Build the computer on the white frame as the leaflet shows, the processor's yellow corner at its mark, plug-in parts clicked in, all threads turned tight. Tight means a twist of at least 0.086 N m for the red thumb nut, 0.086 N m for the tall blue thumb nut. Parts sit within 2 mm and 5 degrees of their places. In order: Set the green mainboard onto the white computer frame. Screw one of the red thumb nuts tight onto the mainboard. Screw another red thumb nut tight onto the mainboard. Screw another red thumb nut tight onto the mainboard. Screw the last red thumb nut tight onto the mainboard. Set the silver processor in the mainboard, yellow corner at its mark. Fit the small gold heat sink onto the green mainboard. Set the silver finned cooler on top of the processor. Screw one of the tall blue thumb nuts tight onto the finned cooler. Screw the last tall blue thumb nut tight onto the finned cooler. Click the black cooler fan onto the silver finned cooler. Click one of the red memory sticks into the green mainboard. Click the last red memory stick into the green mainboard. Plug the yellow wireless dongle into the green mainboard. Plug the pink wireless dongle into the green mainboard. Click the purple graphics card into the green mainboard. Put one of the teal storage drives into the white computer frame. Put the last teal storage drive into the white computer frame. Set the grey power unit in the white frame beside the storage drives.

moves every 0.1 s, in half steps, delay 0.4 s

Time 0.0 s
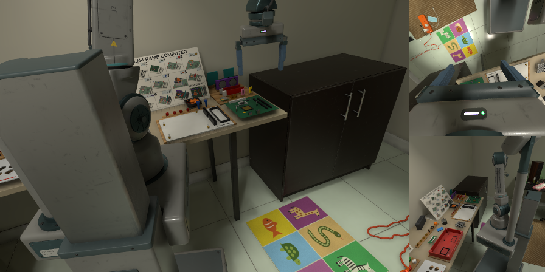C530 R533550430500600499400500496110e456459401

hold
B500500498
B500500492
B500500482
B500500472
R501500498 B500500463
B500500456
B500500449
B500500442
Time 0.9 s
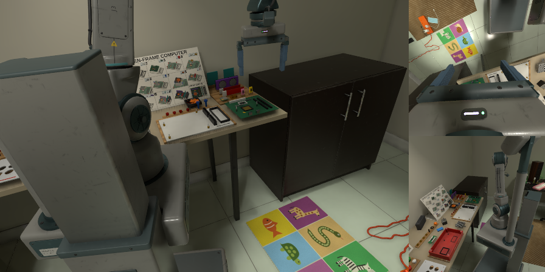C530 R534550428500600499400500498110e457459401

R501500498 B500500435
B500500429
B500500425
B500500421
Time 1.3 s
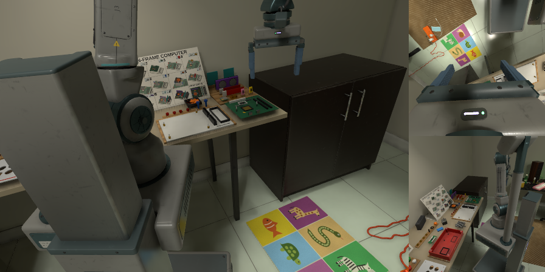C530 R541550416500600499401500510110e461459398

B500500417
B500500414
B500500412
B500500412
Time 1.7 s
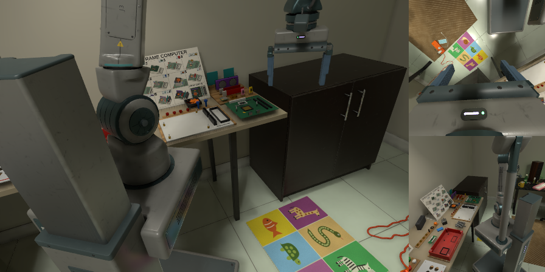C530 R549550395499600499404500530110e467459394

B500500412
B500500414
B500500416
B500500419
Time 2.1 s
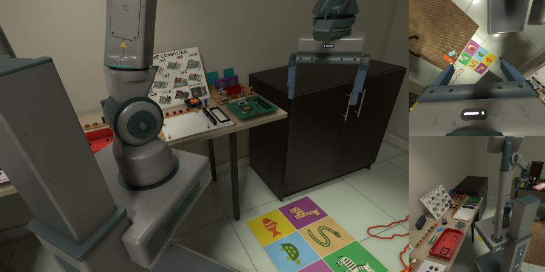C530 R553550368499600500414500552110e473459387

B500500423
B500500428
B500500434
B500500441
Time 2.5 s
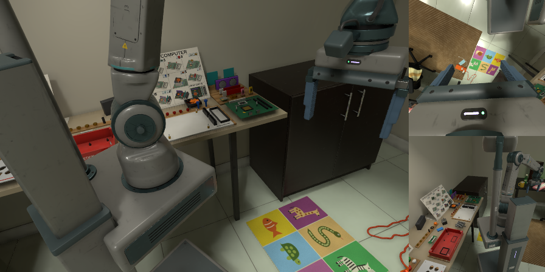C530 R550550340499600500430500571110e477459378

B500500448
B500500456
B500500464
B500500472
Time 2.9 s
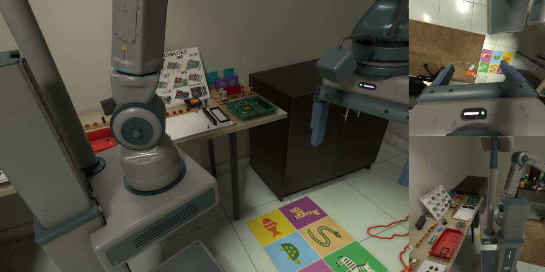C530 R542550318499600500446500584110e479459370

R501500503 B500500481
B500500490
B502500497
B508500499
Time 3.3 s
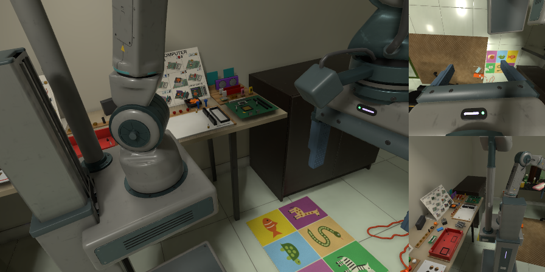C530 R535550305499600500458500591110e479459365

R502500501 B517500498
B528500497
B537500495
B545500493
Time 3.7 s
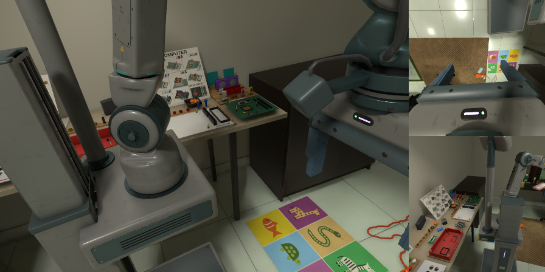C530 R532550302499600500461500592110e479459364

B552500492
B558499491
B563499491
B568499491
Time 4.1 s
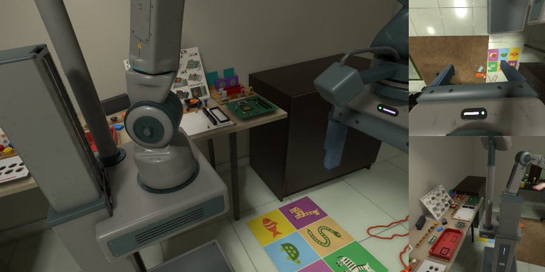C530 R541550305499600500462500592110e488459367

B571500492
B573499491
B573499490
B572499490
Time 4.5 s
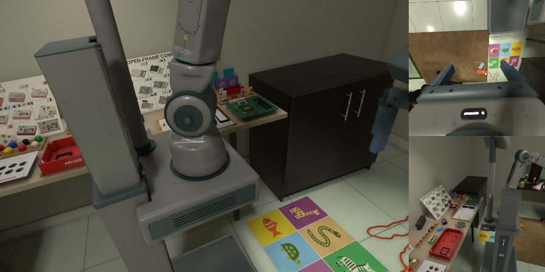C530 R561550311499600500465500593110e510459375

B569499492
B566499491
B562500494
B557500492
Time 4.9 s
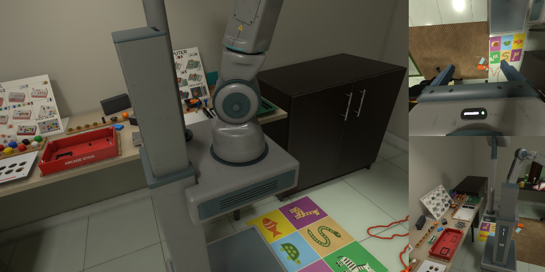C530 R588550319499600500467500594110e538459385

B550500493
B542500494
B532500495
B522500496
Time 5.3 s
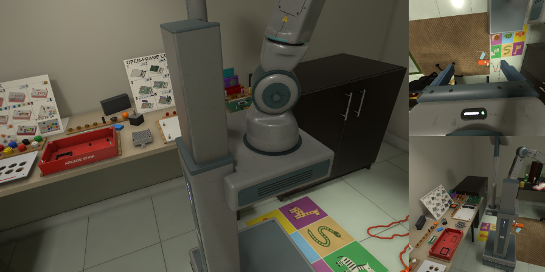C530 R609549323500600501470499595110e564459393

B513500498
hold
B501500504
B501500511
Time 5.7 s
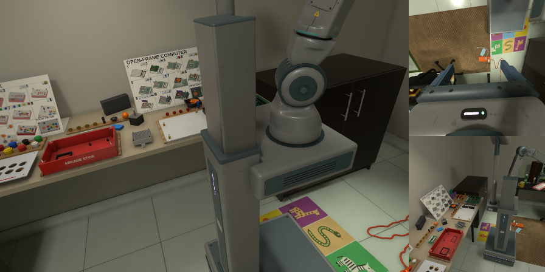C530 R628550330499600500471499596110e584460397

B503500519
B504500527
B505500533
R503502502 B505500539
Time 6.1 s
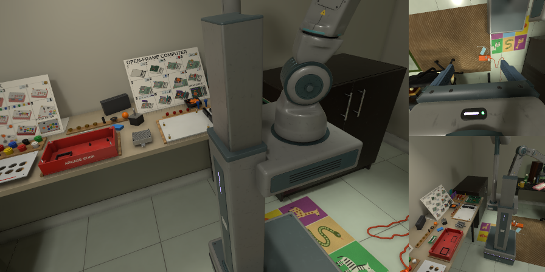C530 R631550331499600500471500596110e587460398

B506500545
B507500551
B509500557
B510500562
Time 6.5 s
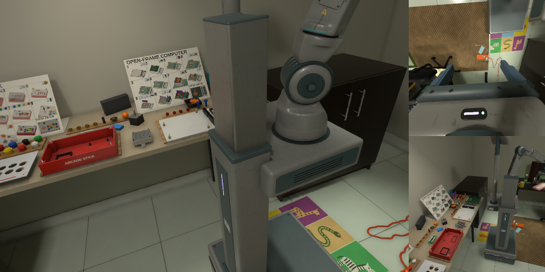C530 R637550337499600500465500594110e588460402

R503502502 B510500567
B511500576
B511500579
B512501583
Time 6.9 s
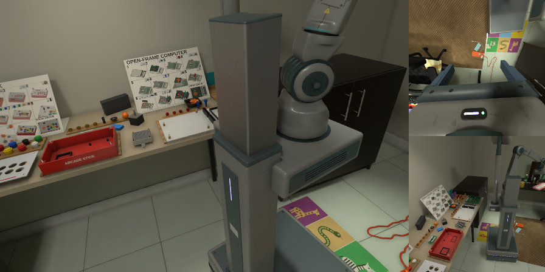C530 R649550352499600500452500588110e591460409

B513501586
B513501587
B512501588
B512501590
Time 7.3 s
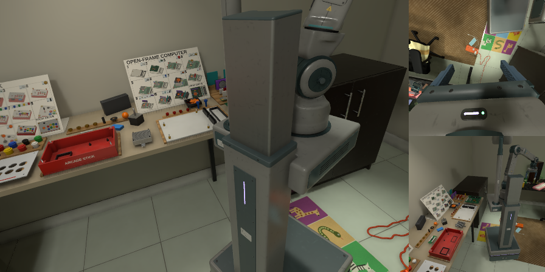C530 R660549374499600500436500577110e593460418

B513501591
B513501592
B513501592
B513501591
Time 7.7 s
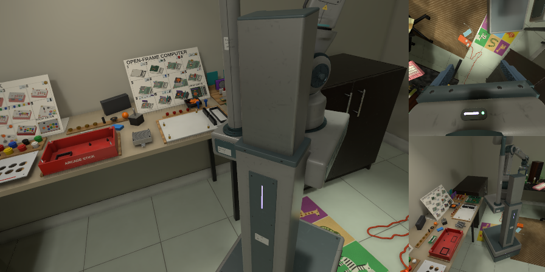C530 R668549406500600500419500559110e596460432

B513501589
B513501587
B513501584
B512500581
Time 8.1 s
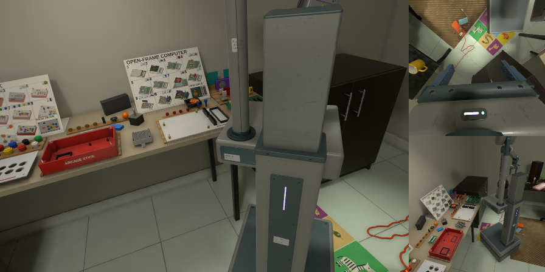C530 R670550440499600500407499536110e593461447

B511500578
B511500574
B510500570
B510500565
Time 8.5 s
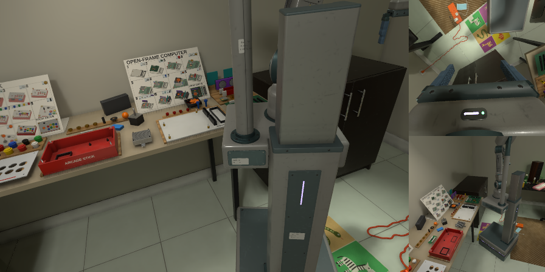C530 R660549473500600499401500512110e585460458

B509500559
B508500554
B507500548
B506500541
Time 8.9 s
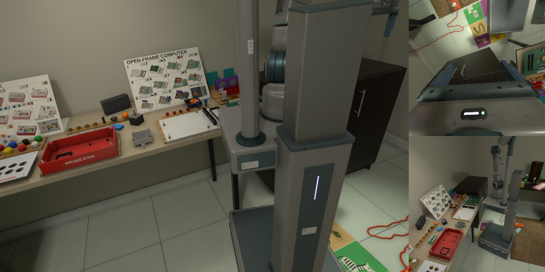C530 R649550496500600499400500491110e579461468

R506502501 B505500534
B504500527
B503500520
B502500513
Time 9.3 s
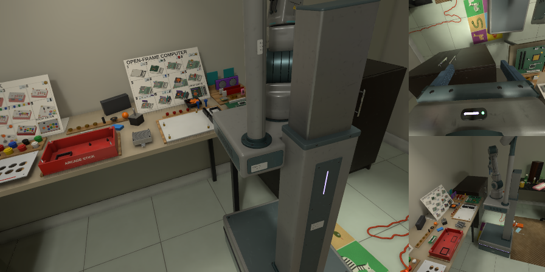C530 R637550512500600499403500475110e572461473

R506502501
hold
hold
hold
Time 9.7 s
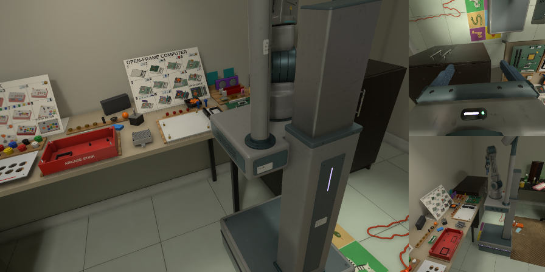C530 R630550520500600499406500467110e568461476

hold
R502486501 B500500500
R495472501500500500460
R468484502500500500460
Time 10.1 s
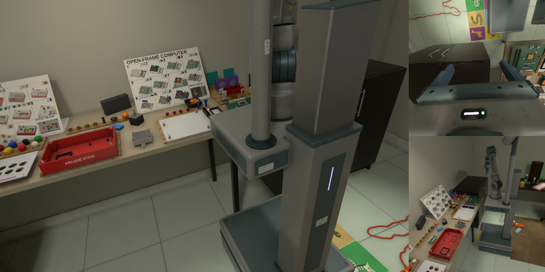C530 R629550520500600499406500466110e567461476

R440514503500500500464
R419544502
R412562503499502502500
R411570504
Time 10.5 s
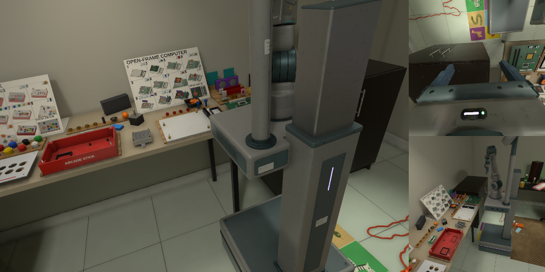C530 R629547520500600499406500466101e567460474

R411570504
R412570503
R410570502
R412572503
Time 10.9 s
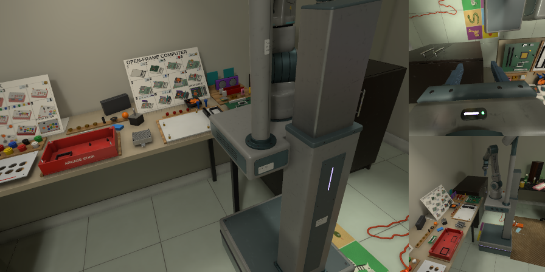C530 R613553520500600499406500467065e562458467

R411572504
R410570502499502502500
R410570502
R412570503
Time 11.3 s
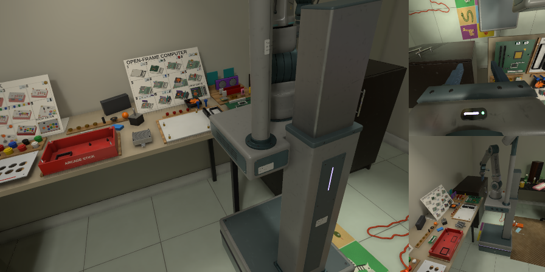C530 R594567520500600499406500467065e559457465

R412572503
R412572503
R412572503
R412570503
